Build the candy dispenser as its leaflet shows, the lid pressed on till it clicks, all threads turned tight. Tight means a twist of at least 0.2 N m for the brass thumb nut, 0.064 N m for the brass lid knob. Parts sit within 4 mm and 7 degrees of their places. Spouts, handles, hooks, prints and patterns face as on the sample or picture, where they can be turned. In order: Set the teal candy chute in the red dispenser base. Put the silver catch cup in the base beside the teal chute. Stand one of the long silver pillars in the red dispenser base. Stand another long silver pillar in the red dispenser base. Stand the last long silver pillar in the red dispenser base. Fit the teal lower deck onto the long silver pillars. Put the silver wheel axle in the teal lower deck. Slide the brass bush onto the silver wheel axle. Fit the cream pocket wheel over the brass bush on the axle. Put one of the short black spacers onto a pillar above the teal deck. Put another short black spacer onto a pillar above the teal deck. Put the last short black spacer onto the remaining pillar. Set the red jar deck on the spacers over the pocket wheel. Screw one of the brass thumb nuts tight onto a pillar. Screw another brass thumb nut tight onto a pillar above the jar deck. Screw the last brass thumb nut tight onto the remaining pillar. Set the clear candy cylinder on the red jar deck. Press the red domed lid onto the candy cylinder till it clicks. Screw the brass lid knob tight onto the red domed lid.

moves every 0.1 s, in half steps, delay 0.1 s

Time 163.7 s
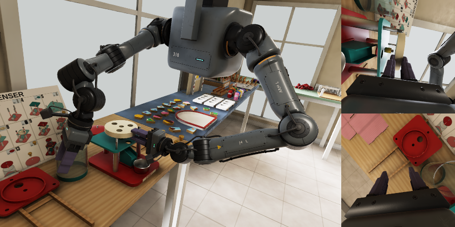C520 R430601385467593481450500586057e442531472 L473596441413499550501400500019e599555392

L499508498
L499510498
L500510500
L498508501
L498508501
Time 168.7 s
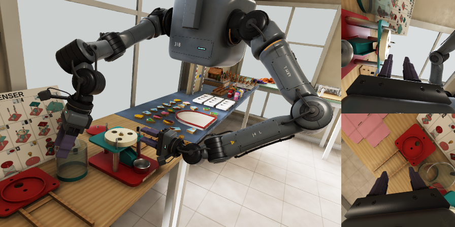C520 R430587385467593481450500586057e442519472 L483591435413499550501400500030e604541392

R500458500e500458500 L500458500e500458500
R500456500e500458500 L500456500e500458500
R500458500e500458500 L500458500e500458500
R500460500e500458500 L500460500e500458500
R500460500e500460500 L500460500e500460500
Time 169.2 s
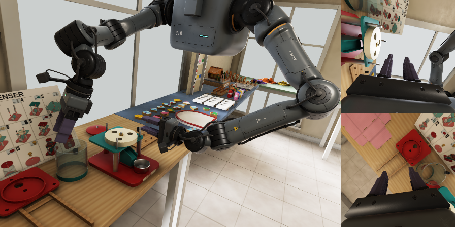C520 R430575385467593481450500586057e442507472 L483579435413499550501400500030e604530392

R500466500e500462500 L500464500e498462501
R500478500e501468502 L500478500e495470504
hold
hold
hold
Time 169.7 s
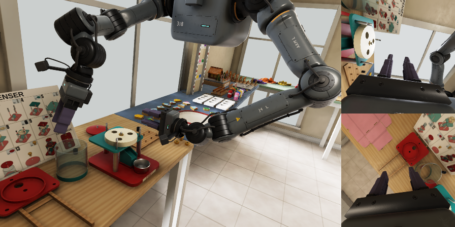C520 R430569385467593481450500586057e442499472 L483573435413499550501400500030e603521392

hold
hold
L500498500
B499501497
B498501491
B497501485
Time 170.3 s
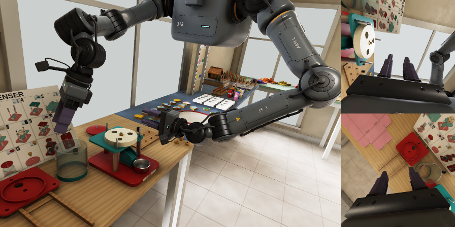C520 R430569385467593481450500587057e443499472 L483573435414499551501400500030e603521392

B496502479
B494503473
B493503467
B492503462
B491504457
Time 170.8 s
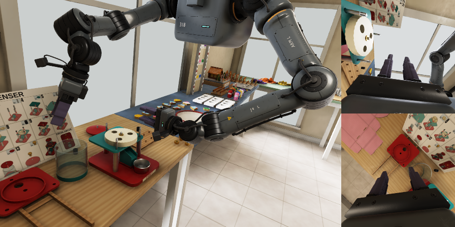C520 R422569398466593485459500591057e443499482 L480573442419499559501400500030e596521387

B490505452
B489505447
B488505442
B488506438
B487507434
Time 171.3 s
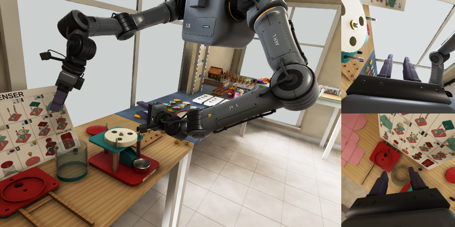C520 R410569425463593492478500598057e447499502 L476573457433499574501400499030e580521380

B486507431
B485507427
B484507425
B484508422
B484508420
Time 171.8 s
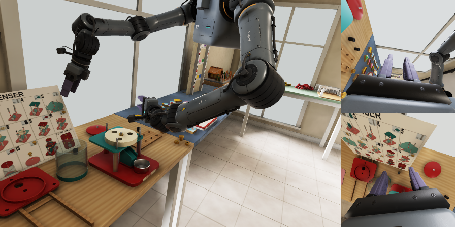C520 R403569465462593502506500600057e459499529 L475573478455499589501400499030e554521375

B484509418
B483509417
B483509416
B483508416
B483508416
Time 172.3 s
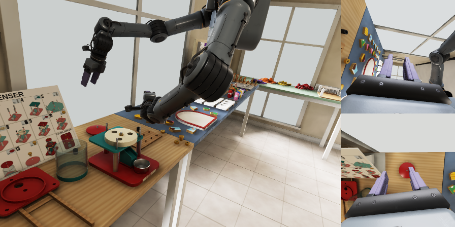C520 R408569511465593514537500593057e482499553 L481573501486499599500400499030e524521378

B483508416
B483509417
B483509419
B484508420
B484507422
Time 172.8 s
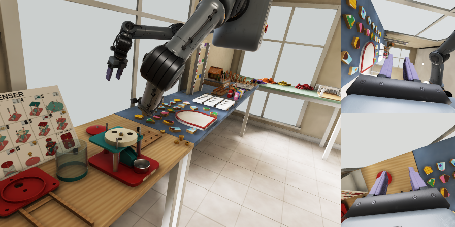C520 R428569553471593524564500577057e512499571 L494573521517499598500400499030e497521391

B485507424
B485508427
B486507431
B487506435
B487506438
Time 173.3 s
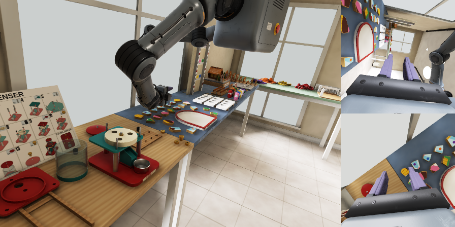C520 R456569584479593531583500556057e542499577 L510573534544499590500400499030e476521409

B488506442
B489505447
B490504452
B491504457
B492504462
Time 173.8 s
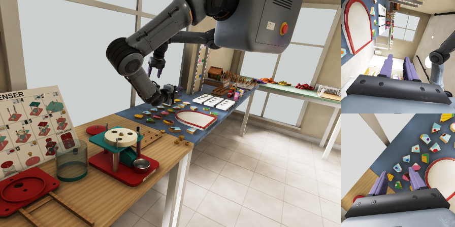C520 R482569601486593535593500538057e565499577 L524573541562499579500400499030e465521427

B494503468
B495502474
B496502480
B497502485
B498501491
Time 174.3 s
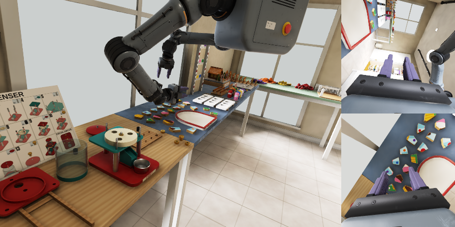C520 R496569607489593536596500528057e577499574 L532573543570499572499400499030e461521437

hold
hold
hold
hold
L500500500500500500506
L494504499498500504500
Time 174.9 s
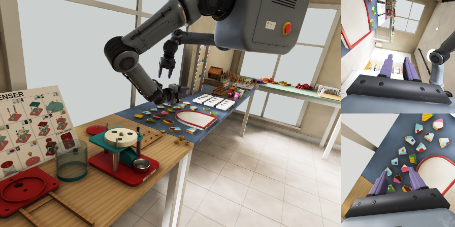C520 R497569608490593536596500527057e579499573 L532573544570499571500400499030e460521438

L489510498496502508500
L479520496493504513500
L472528493489506518500
L463536491484508525500
L456542491480510530500
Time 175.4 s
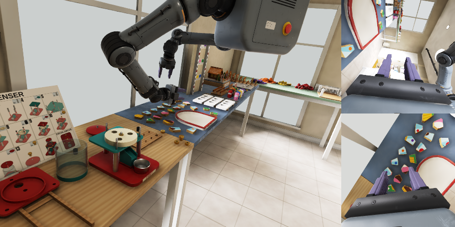C520 R497569608490593536596500527057e579499573 L527578542572513568512401506036e457518439

L450546490480510533500
L450546490481510535500
L450548488481510535500
L449548489480510533500
L447546487478510534500
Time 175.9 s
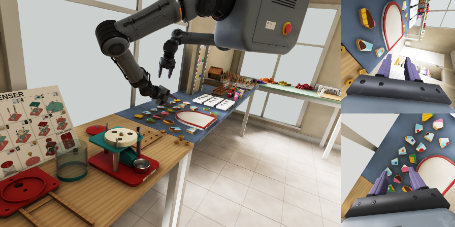C520 R497569608490593536596500527057e579499573 L514590540568547556543412521036e451510442

L446546488478512534500
L446546488480512533500
L447544487480510533500
L446544486479510536500
L445544487479510536500
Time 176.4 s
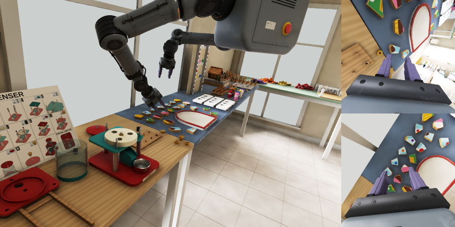C520 R497569608490593536596500527057e579499573 L499603536553576538570435530036e448506449

L443544488478510534500
L445542487480510533500
L445542487480510533500
L443542488480510533500
L444538490480510533500
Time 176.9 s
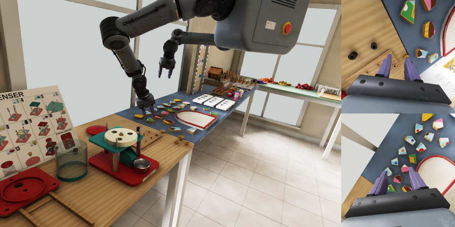C520 R497569608490593536596500527057e579499573 L483615533528594518589467531036e448506460

L447536487480510533500
L454532490485508529500
L463526491487506523500
L472518493489504516500
L483510498494504509500
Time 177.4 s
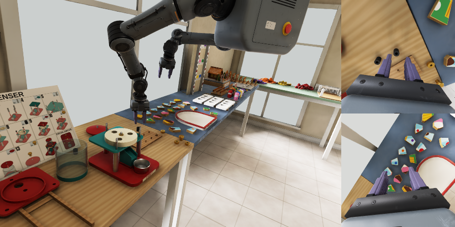C520 R497569608490593536596500527057e579499573 L470624530504600502596496527036e452508471

L493504498496502505500
hold
hold
hold
hold
L503508500
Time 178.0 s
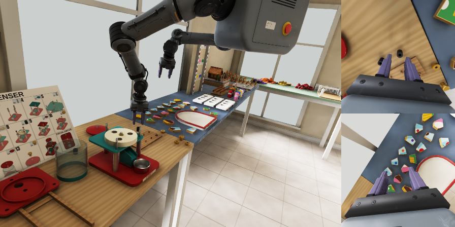C520 R497569608490593536596500527057e579499573 L469625530500600499597500526036e453509474

L504520502503500500500
L507532502e511512512
L506540501
L501534502
L502524499
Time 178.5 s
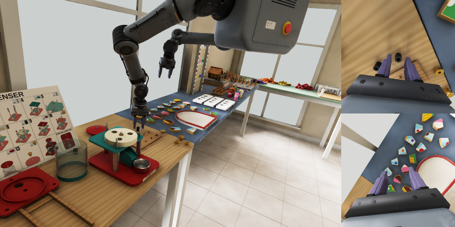C520 R497569608490593536596500527057e579499573 L470632530500600501597500525036e455512476

L500512500
hold
hold
L499498498500500500472
hold
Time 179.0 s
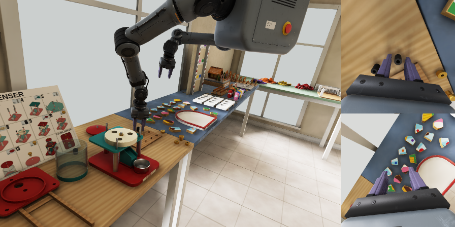C520 R497569608490593536596500527057e579499573 L470634530500600501597500526036e457514477

L498500501
hold
hold
hold
hold
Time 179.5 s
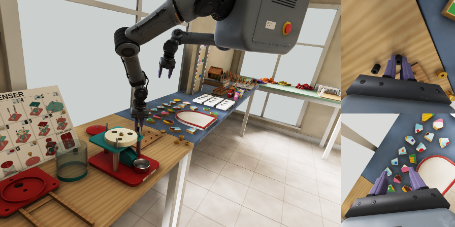C520 R497569608490593536596500527057e579499573 L470634530500600501597500526017e457513477

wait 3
L500492497500498500500
L501482492500496500500
L501474482500488500500
L505470471500478500500
L507468460500470500500
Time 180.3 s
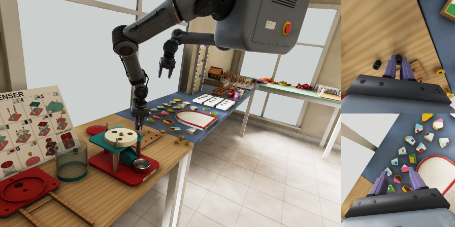C520 R497569608490593536596500527057e579499573 L470631528500600501595500530017e455512474

L508466451500464500500
L507466447500462500500
L507466447499460498500
L507466447499460498500
L507466447500460500500
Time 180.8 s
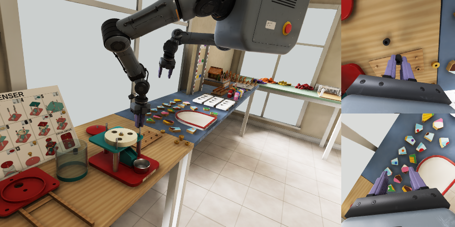C520 R497569608490593536596500527057e579499573 L472621515500600501580500560017e449507459

L510466447500462500500
L509468446500462500500
L507468447500460500500
L507466447500460500500
L508466448500462500500
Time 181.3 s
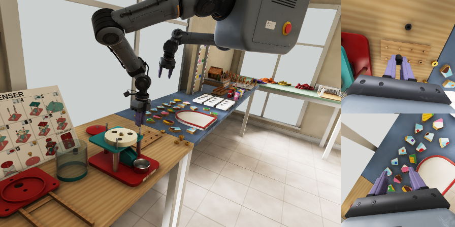C520 R497569608490593536596500527057e579499573 L474612500499600501552500585017e446500444

L508466448499462498500
L508466448500460497500
L507466447500460500500
L507466447500462500500
L508466448500462500500
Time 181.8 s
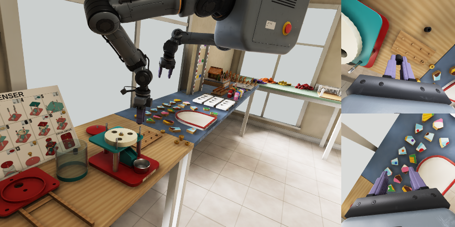C520 R497569608490593536596500527057e579499573 L476602486499600501517499599017e445491431

L507466447500460500500
L507466447500460500500
L507466447500462500500
L508466448500462500500
L508468448500462497500
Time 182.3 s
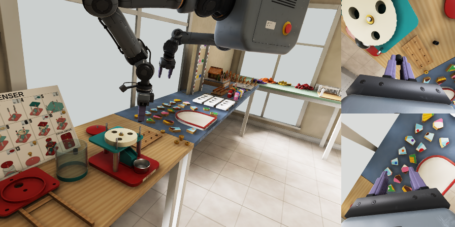C520 R497569608490593536596500527057e579499573 L478593471499600501480499598017e446478419

L508472451500464497500
L504490459500470500500
L504508469500478500500
L503518485500488500500
L501520494
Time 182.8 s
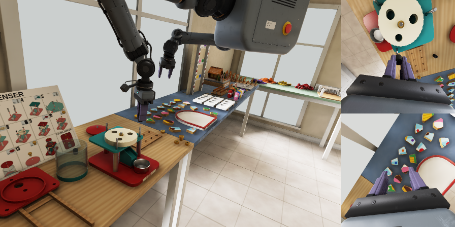C520 R497569608490593536596500527057e579499573 L479588460500600501451499587017e449467411

L500512500
hold
L500500500
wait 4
L501502502
L501506502
